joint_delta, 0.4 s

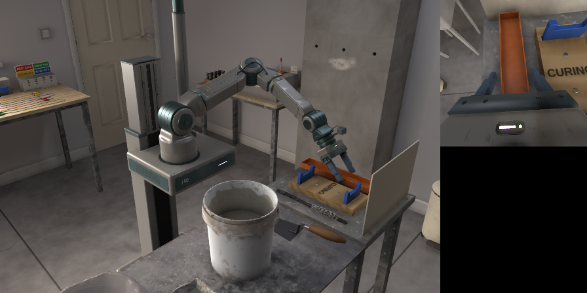R joints -85 69 -68 102 -97 -24 -15, 599 341 884, 67 -2 -74, -2 -100 1, 76. Torso joints 510. Base. Camera 1146 -819 1567, -65 63 -42, 70 71 -2

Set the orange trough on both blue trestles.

R511507516494517511487500 B500500500
